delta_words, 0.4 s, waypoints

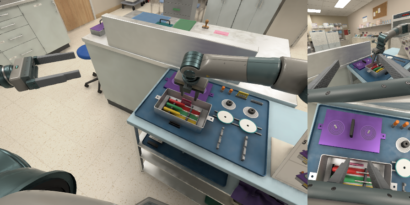R 179 523 499, 19 93 33, 87 0 -49, 57. L -283 295 435, 89 7 46, 46 -4 -89, 128. Base. Camera 601, 0 76 65, 100 0 0

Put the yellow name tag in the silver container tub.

R right 154 up 20 away 20 tipaway 2 tipright 1 open 3 L right 1 tipaway 0 B500500500
